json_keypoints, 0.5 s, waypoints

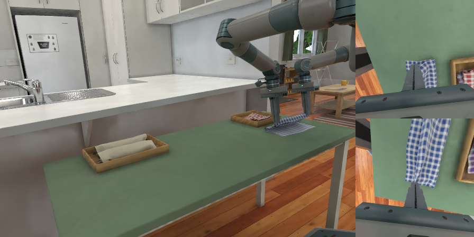R 460 -280 71, -18 1 -98, 98 -5 -18, 2. L 475 -32 72, -18 1 -98, 98 -6 -18, 2. Base. Camera -260 1013 413, 82 -51 -25, -54 -84 -5
{"right": {"points": [481.2, -281.1, 189.3, 449.1, -279.4, 73.2, 470.7, -280.5, 69.3]}, "left": {"points": [496.8, -32.5, 189.6, 485.4, -32.5, 69.7, 464.2, -31.2, 73.6]}, "base": [0.0, 0.0, 0.000]}

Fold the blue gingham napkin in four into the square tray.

{"right": {"points": [478.5, -279.9, 155.9, 437.3, -278.0, 42.6, 459.4, -279.2, 36.9]}, "left": {"points": [494.0, -32.6, 155.7, 474.4, -32.0, 36.7, 452.3, -30.7, 42.6]}, "base": [0.0, 0.1, 0.000]}
